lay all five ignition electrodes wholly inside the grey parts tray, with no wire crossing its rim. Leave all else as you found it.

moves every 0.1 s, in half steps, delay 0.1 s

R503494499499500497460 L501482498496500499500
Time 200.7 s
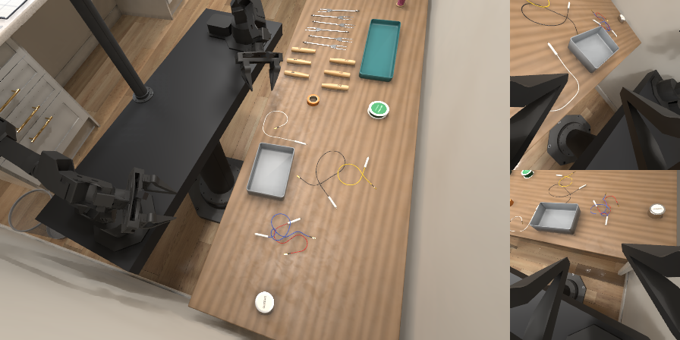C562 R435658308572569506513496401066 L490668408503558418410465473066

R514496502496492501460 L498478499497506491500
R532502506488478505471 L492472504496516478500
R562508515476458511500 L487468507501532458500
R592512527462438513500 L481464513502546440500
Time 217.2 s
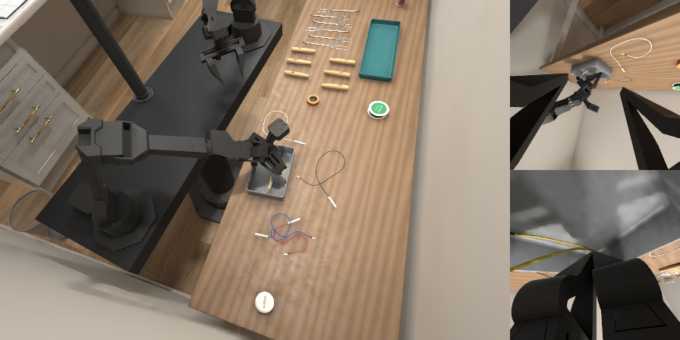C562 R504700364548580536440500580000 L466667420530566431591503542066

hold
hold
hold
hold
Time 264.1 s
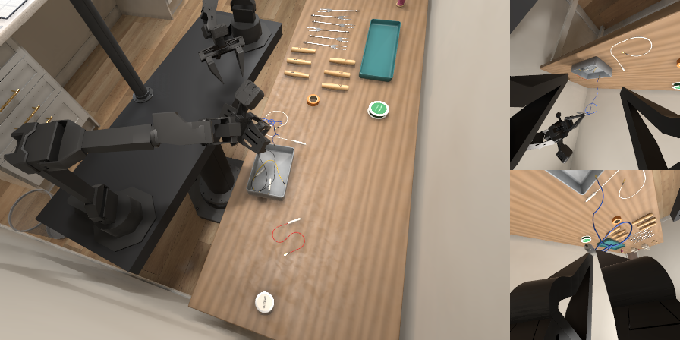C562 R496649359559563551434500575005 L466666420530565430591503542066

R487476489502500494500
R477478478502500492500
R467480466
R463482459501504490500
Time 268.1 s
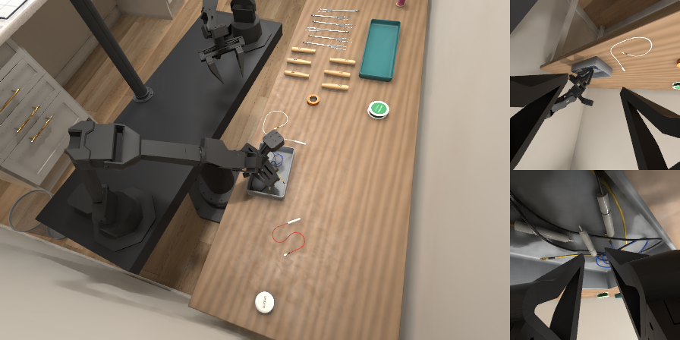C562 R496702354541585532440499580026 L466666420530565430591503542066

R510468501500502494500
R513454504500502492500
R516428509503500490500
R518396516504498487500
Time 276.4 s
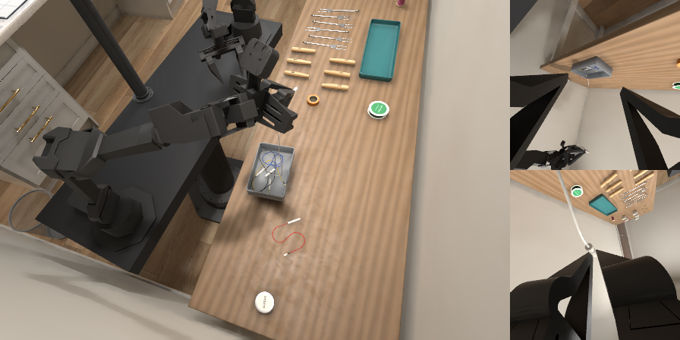C562 R510610351564541565429500570006 L466666420530565430591503542066

hold
hold
hold
hold
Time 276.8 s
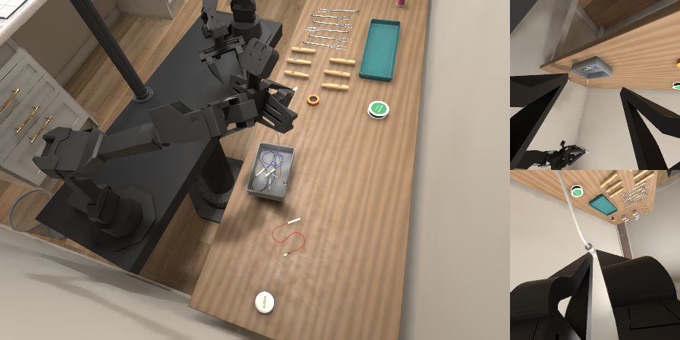C562 R510610351564541565429500570006 L466666420530565430591503542066

R473458519501498490500
R467460540504494489500
R461468572504488489500
R460478592506484487500
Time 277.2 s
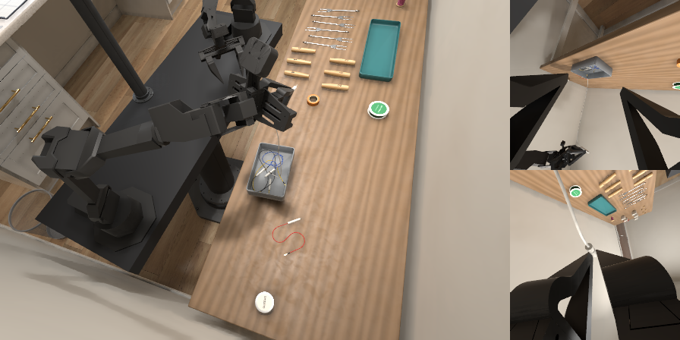C562 R509610355563541566427500569006 L466666420530565430591503542066

R480498596505478491500
R505514585504476493500
R527530555501474498500
R540550525499476502500
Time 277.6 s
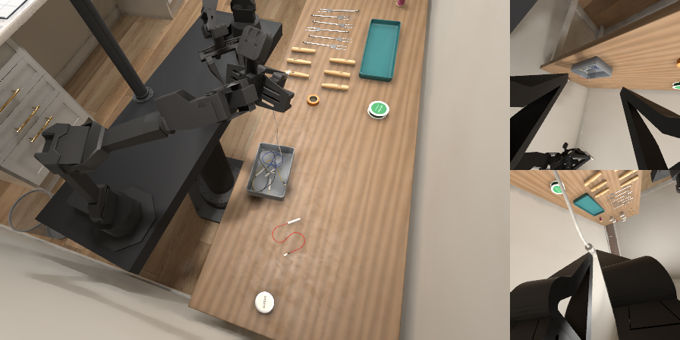C562 R509614368555539574420501560006 L466666420530565430591503542066

R531562501497476503500
R514570483495478503500
R486564471492480500500
R461556463490482497500
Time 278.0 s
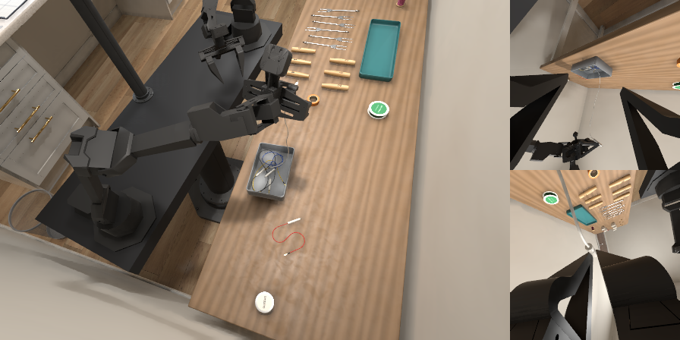C562 R512627367545543579413501549006 L466666420530565430591503542066

R444572459490484499500
R431578459487486500500
R426578462486488498500
R429584467485492500500
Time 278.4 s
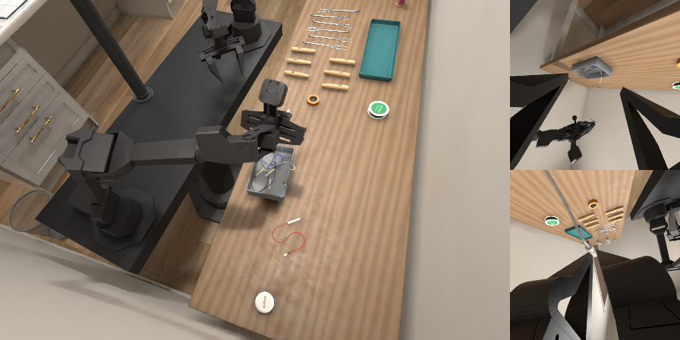C562 R505646361536551578409501541006 L466666420530565430591503542066

R443590469484494503500
R459590470484498505500
R481578479482500505500
R502566488480502504500
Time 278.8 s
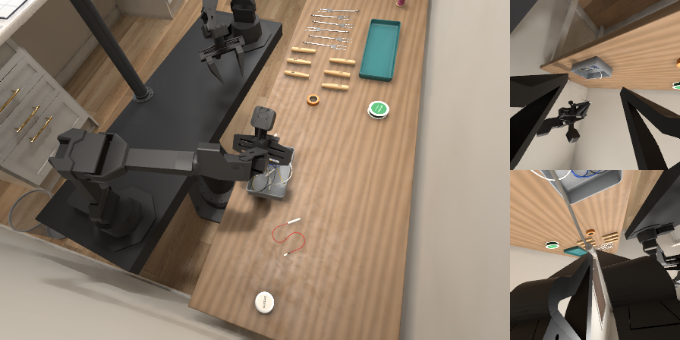C562 R498664357531559574408500538006 L466666420530565430591503542066

R518560495480504504500
R526562504481506507500
R532552510482510505500
R535544515482514503500
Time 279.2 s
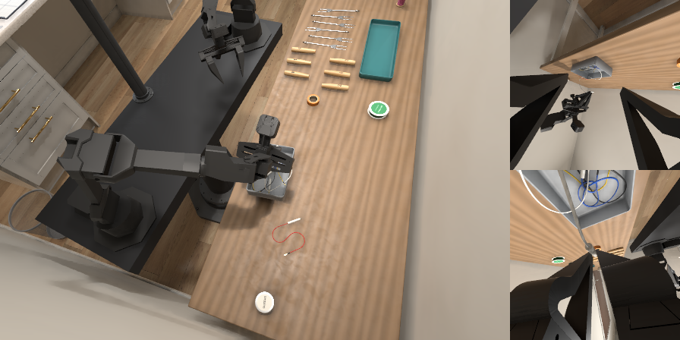C562 R500675357529568567409499541006 L466666420530565430591503542066

R526546517484518505500
R517552518484520505500
R510554520486524506500
R502560521487528507500
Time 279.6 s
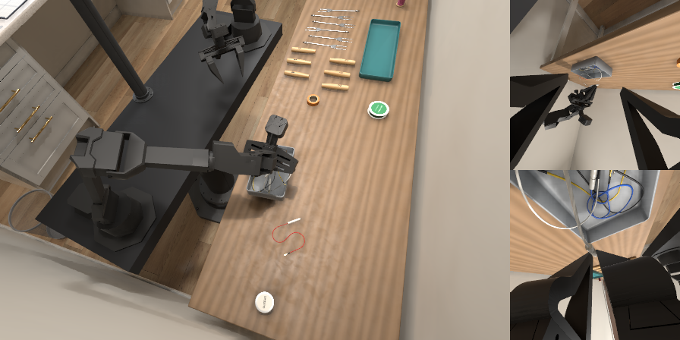C562 R503684359533575557414500550006 L466666420530565430591503542066

R497562524490530505500
R495562523492532504500
R496558520494530500500
R497550516496526501500
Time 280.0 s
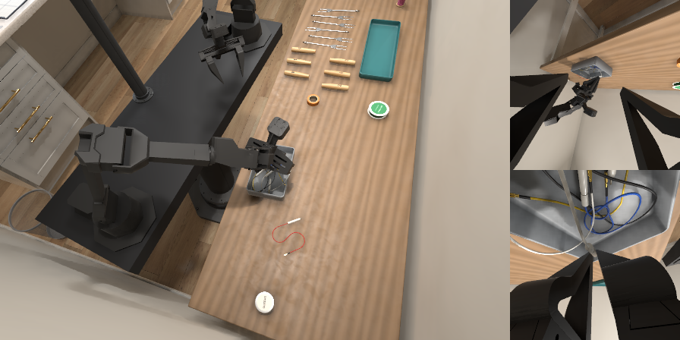C562 R503694362539579547424499565006 L466666420530565430591503542066

R499538510498520499500
R500524506498514499500
R501512504
hold
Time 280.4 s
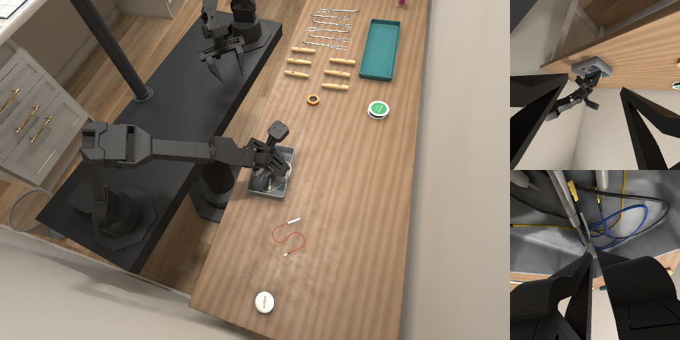C562 R502700363543580542430500571006 L466666420530565430591503542066

R501498503501502498500
hold
hold
R499464497502500494500
R492432493502500492500
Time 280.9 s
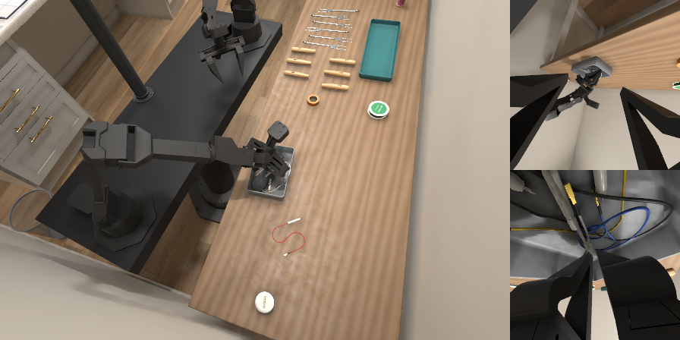C562 R502700363543580542430500572006 L466666420530565430591503542066

R472410483
R451388474
R430392468504502489500
R414406467504502489500
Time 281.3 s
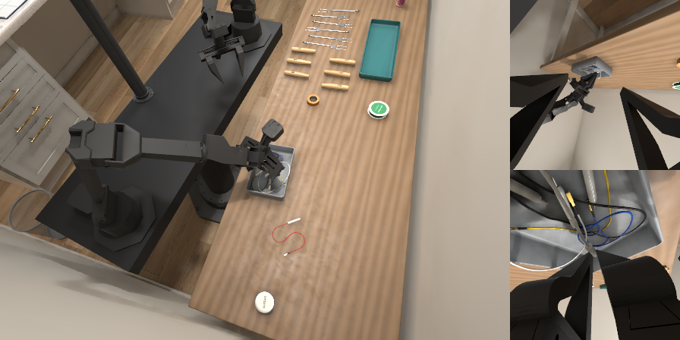C562 R496693360543580542430500572006 L466666420530565430591503542066

R403420482506502489500
R399428500506502487500
R405434516508502488500
R414440526506502487500
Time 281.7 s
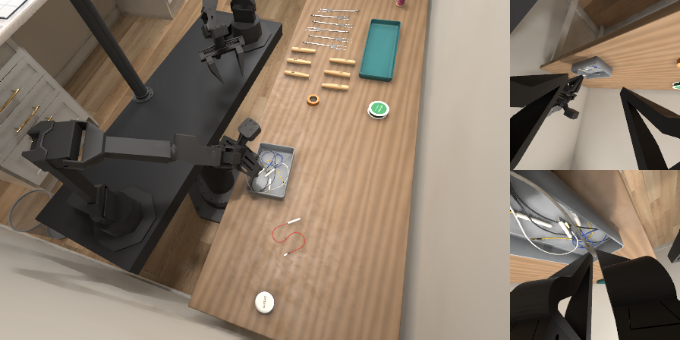C562 R480686358545578543431499572006 L466666420530565430591503542066

R437448528506504487500
R458460527506504489500
R488478524505504491500
R514494521504504493500
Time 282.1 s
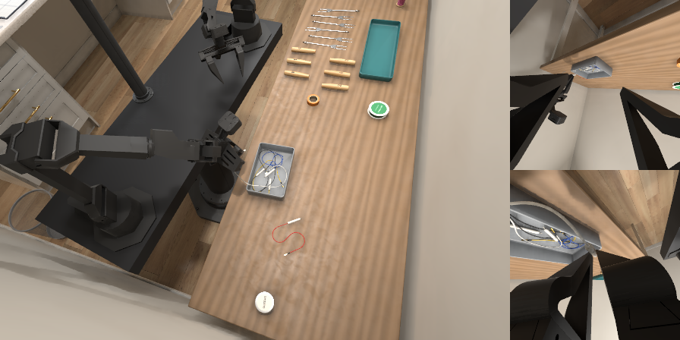C562 R472683362547576544432500573006 L466666420530565430591503542066

R536502518504506493500
R555512513501508496500
R580520506501508498500
R599530498499510497500
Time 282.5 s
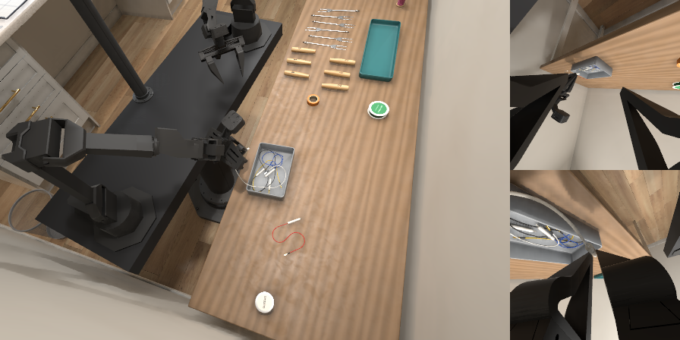C562 R478686364549576543434499575006 L466666420530565430591503542066

R621546490498508499500
R629556484496508499500
R617554482
R593542485498504499500
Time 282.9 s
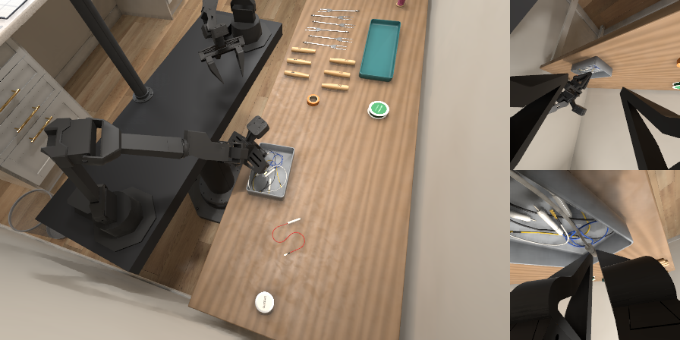C562 R495695363550577540437500578006 L466666420530565430591503542066

R560522489
R535504494
hold
hold
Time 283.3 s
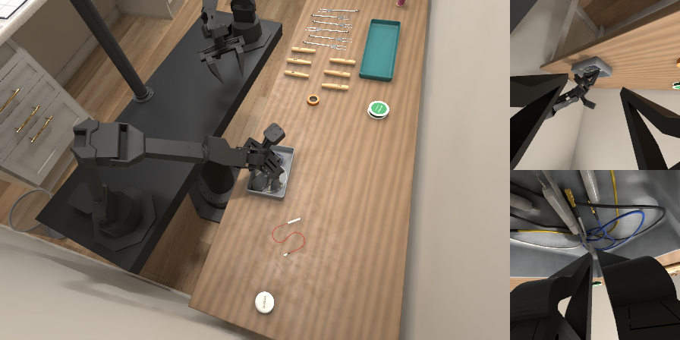C562 R501700361549578539438500578006 L466666420530565430591503542066

R513486500
R506476502502500494500
hold
hold
hold
R506476502
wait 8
R506476502502500494520
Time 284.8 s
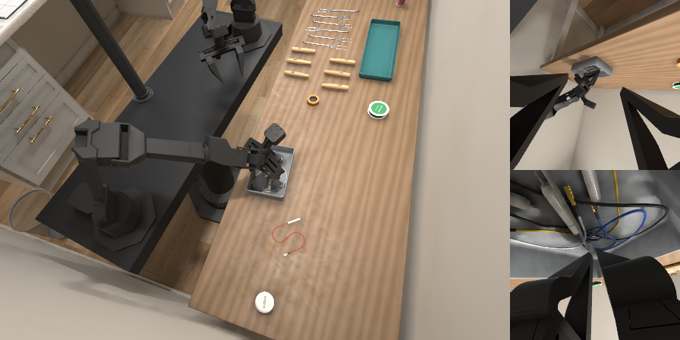C562 R501700361549578539438500578006 L466666420530565430591503542066

hold
hold
hold
R509470499
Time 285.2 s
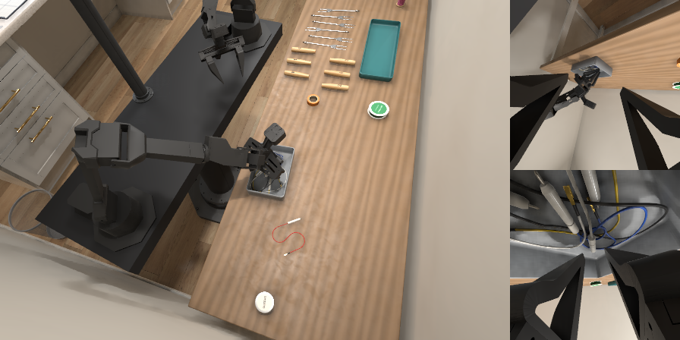C562 R501700361549577540438500578026 L466666420530565430591503542066

R515454498
R518432495502502492500
R522404490504502489500
R521384481505502485500
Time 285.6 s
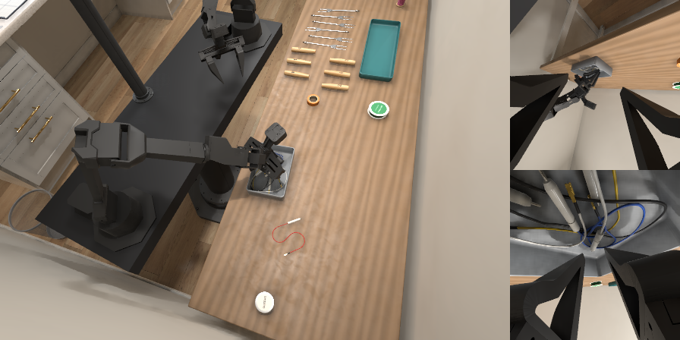C562 R502698361548578539438499578026 L466666420530565430591503542066

R521366473505502483500
R518372457507504483500
R512390437509506484500
R509412411512510481500
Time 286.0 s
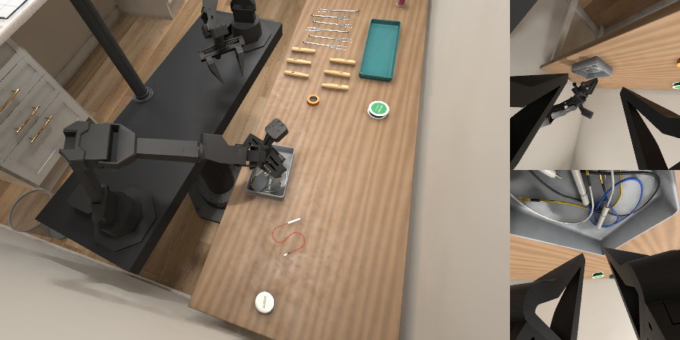C562 R503687356551576540439499579026 L466666420530565430591503542066

R510428388514516475500
R510450369515524473500
R514470356515530471500
R516494350512534474500
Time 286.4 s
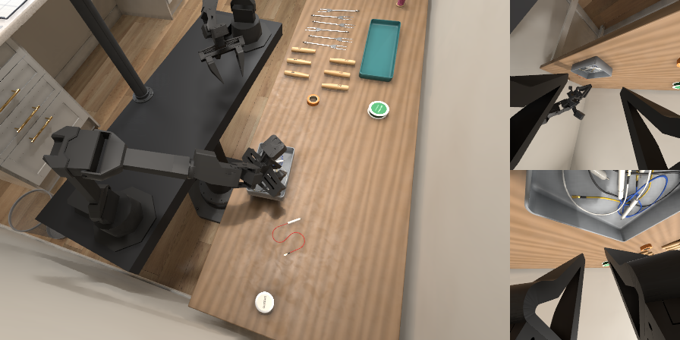C562 R504684338561568541445499584026 L466666420530565430591503542066

R516526350509536480500
R513548359507534485500
R509564379505532491500
R505558403503526497500
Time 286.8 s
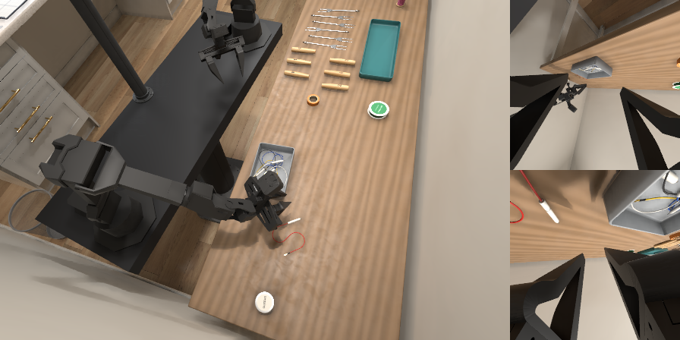C562 R507690317573561532459501591026 L466666420530565430591503542066

R504540434503520499500
R503522457501514498500
hold
hold
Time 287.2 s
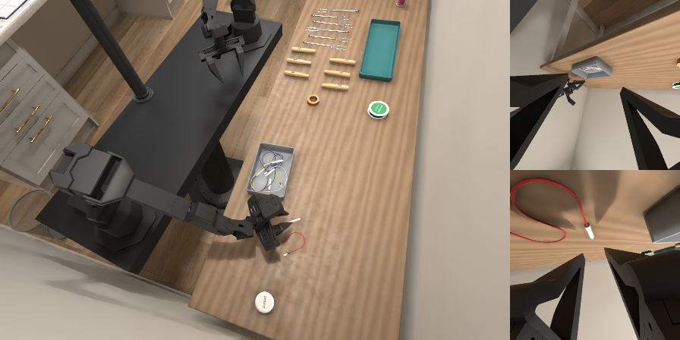C562 R507695309576560526467501594026 L466666420530565430591503542066

hold
R502496494
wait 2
R523504505501500498500
R544512514501500496500
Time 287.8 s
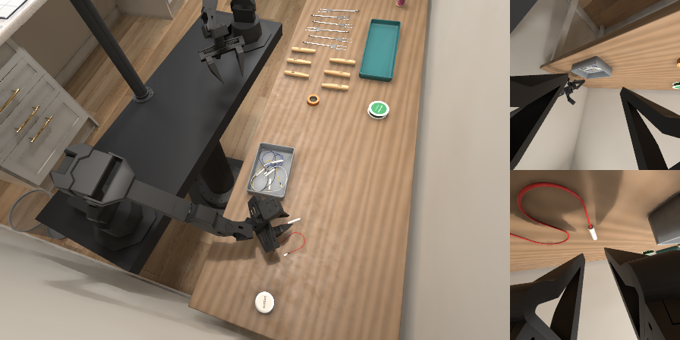C562 R507696308576560526467501595026 L466666420530565430591503542066

R551518518502498494500
R545518518504498493500
R528516511
R517512507
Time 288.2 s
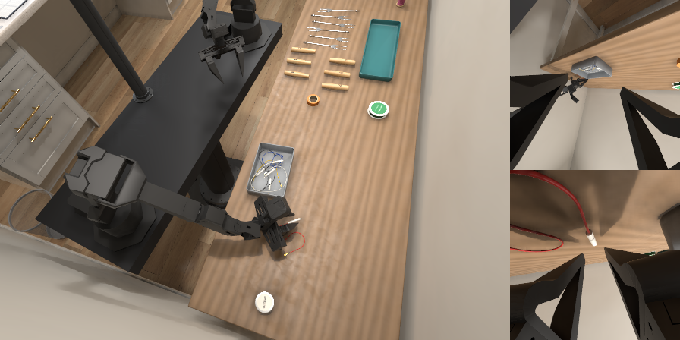C562 R512701310576559527467500594026 L466666420530565430591503542066

R511504506501500496500
hold
hold
R507490504501498498474
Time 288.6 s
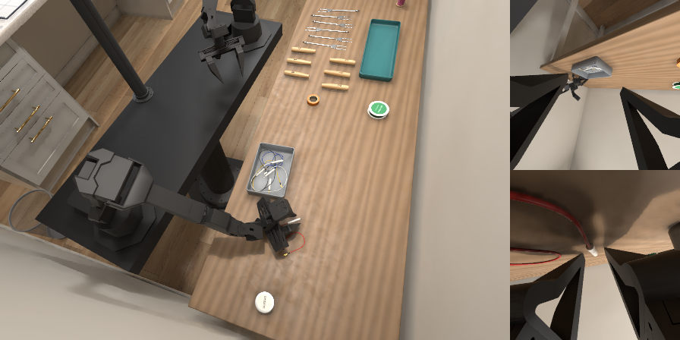C562 R513703311576559527467499594026 L466666420530565430591503542066

hold
hold
hold
hold
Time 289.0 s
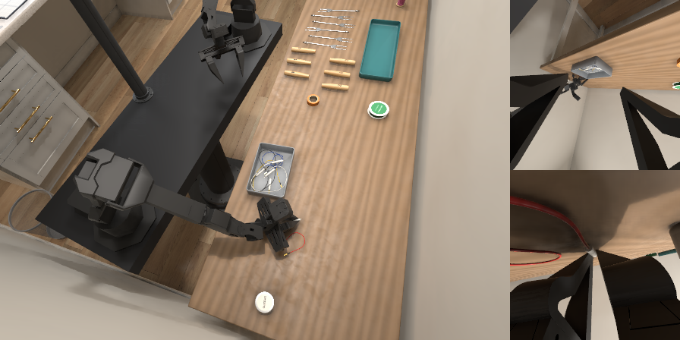C562 R513703311576559527467499594006 L466666420530565430591503542066

hold
R507462504499500491500
R505432506498500485500
R503394503500500481500
R502352501501498475500
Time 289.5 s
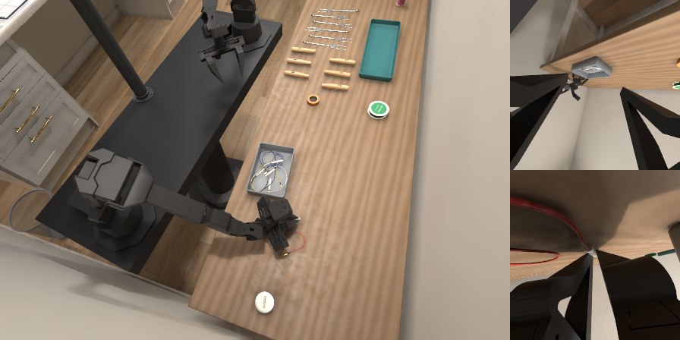C562 R513702311577558527467500594006 L466666420530565430591503542066

R501312509503494471500
R496290520505488472500
R487282540505482478500
R483276560503476482500
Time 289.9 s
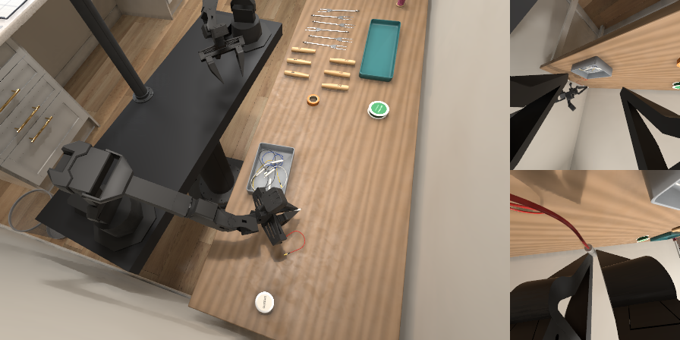C562 R512680314580550533463498593006 L466666420530565430591503542066

R477276579498472487500
R473280599492470491500
R468294616490470493500
R462314627487472494500
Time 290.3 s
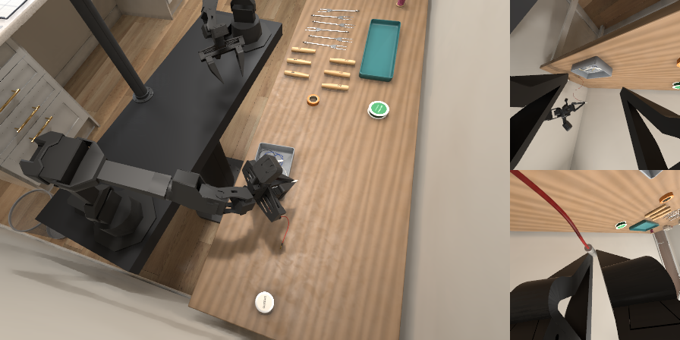C562 R509654327574550544451497587006 L466666420530565430591503542066

R461350624487476494500
R465384613489478496500
R471416593490482497500
R476438576495486496500
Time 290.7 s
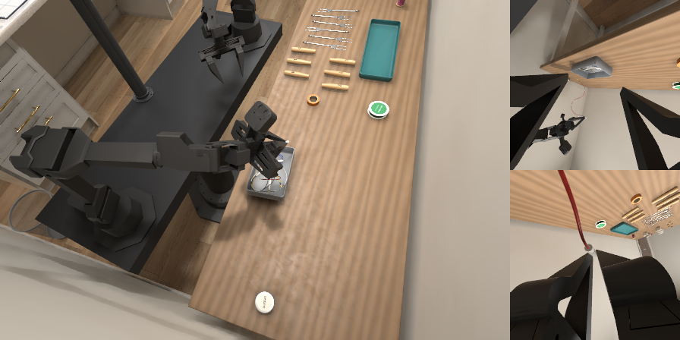C562 R505641344567556550441499581006 L466666420530565430591503542066

R481448555497490495500
R484452537498492493500
R489454522
hold
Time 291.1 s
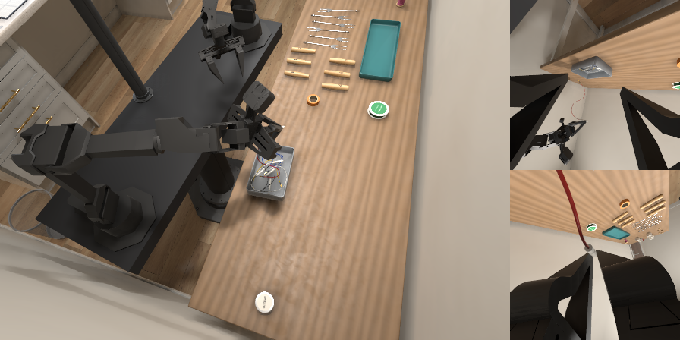C562 R503639351563558552437499578006 L466666420530565430591503542066

hold
hold
hold
hold
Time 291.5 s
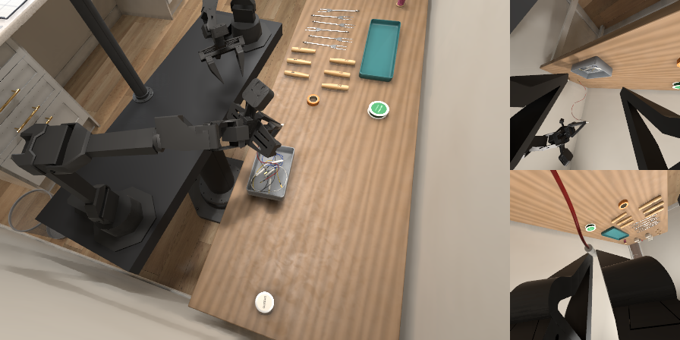C562 R503639351563558552437500578006 L466666420530565430591503542066

hold
hold
hold
hold
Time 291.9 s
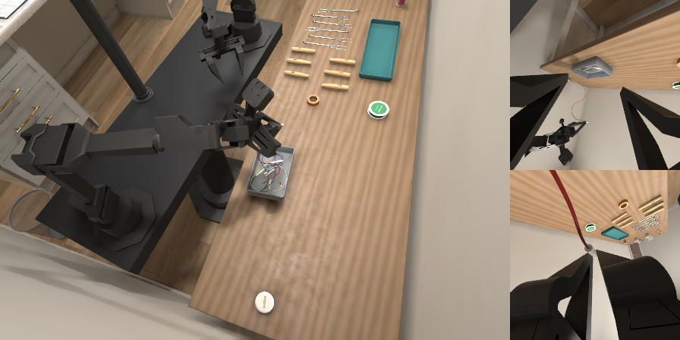C562 R503639351563558552437500578006 L466666420530565430591503542066

hold
hold
hold
hold
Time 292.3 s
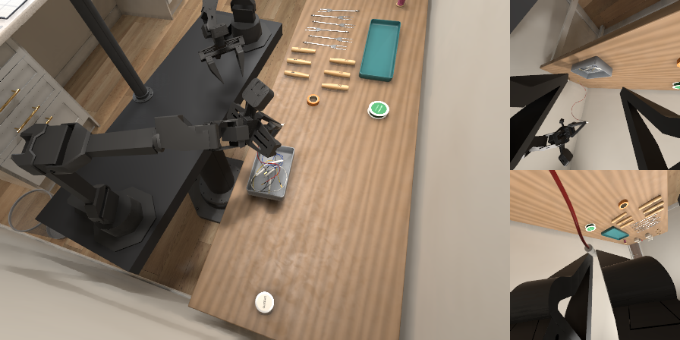C562 R503639351563558552437500578006 L466666420530565430591503542066

hold
hold
R486478510500498492500
R481502519499496496500
R482546530497494503500
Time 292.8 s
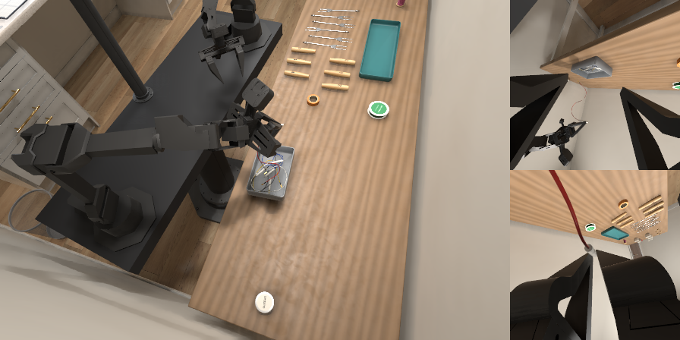C562 R503640352563558552437500577006 L466666420530565430591503542066

R494578534493492508500
R521590521493492510500
R546598506490492512500
R549598497491496510500
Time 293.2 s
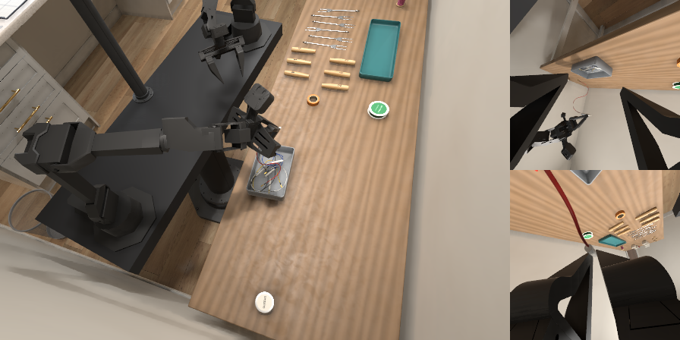C562 R503652356558563552433499575006 L466666420530565430591503542066

R540592498489498507500
R516592503491502508500
R494592511492504506500
R478600518494506506500
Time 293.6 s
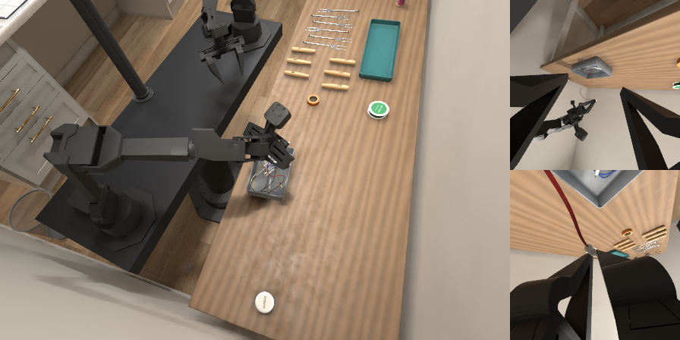C562 R508668355553569549433499574006 L466666420530565430591503542066

R469608524494506506500
R471608526494506506500
R474604530494504506500
R478588529494502506500
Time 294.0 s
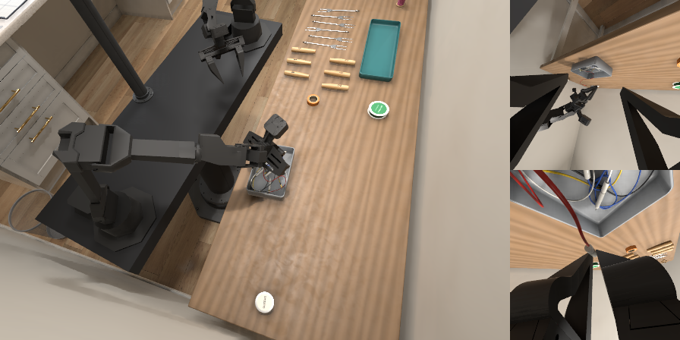C562 R504686358552573545435499576006 L466666420530565430591503542066

R479568527494498506500
R482546524494494506500
R483530520494490506500
R483522515494488506500
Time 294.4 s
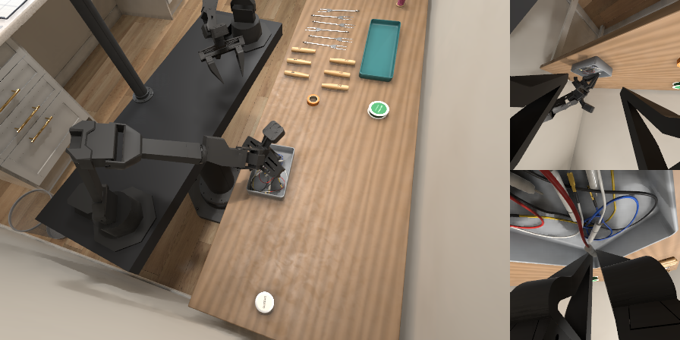C562 R500697362548577543434499575006 L466666420530565430591503542066

R481518513494486506500
R485510508495488503500
R490504505497490501500
hold
